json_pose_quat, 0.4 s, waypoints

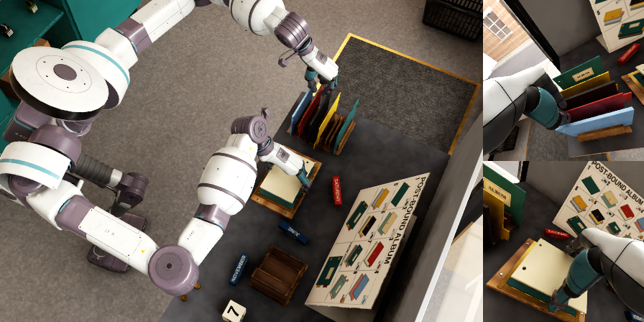R 774 73 921, 3 1 -100, 97 -25 2, 111, tips 22 -10 153, 29 123 156, 6 121 155. L 813 378 995, 0 0 -100, -100 6 0, 2, tips 21 -41 154, 24 -75 155, 9 -54 93. Base. Camera 845 -683 2372, -14 47 -87, 97 25 -1
{"right": {"position": [0.774, 0.073, 0.921], "rotation": [0.003, 0.792, 0.611, 0.015], "gripper": 0.111, "thumb": [0.022, -0.010, 0.153], "index": [0.029, 0.123, 0.156], "middle": [0.006, 0.121, 0.155]}, "left": {"position": [0.813, 0.378, 0.995], "rotation": [0.003, -0.687, 0.726, 0.000], "gripper": 0.002, "thumb": [0.021, -0.041, 0.154], "index": [0.024, -0.075, 0.155], "middle": [0.009, -0.054, 0.093]}, "base": [0.000, 0.000, 0.000]}

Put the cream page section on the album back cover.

{"right": {"position": [0.774, 0.073, 0.899], "rotation": [0.003, 0.792, 0.610, 0.015], "gripper": 0.097, "thumb": [0.021, 0.003, 0.156], "index": [0.029, 0.120, 0.156], "middle": [0.006, 0.117, 0.155]}, "left": {"position": [0.813, 0.378, 0.987], "thumb": [0.021, -0.042, 0.154], "index": [0.023, -0.075, 0.155]}, "base": [0.000, 0.000, -0.001]}
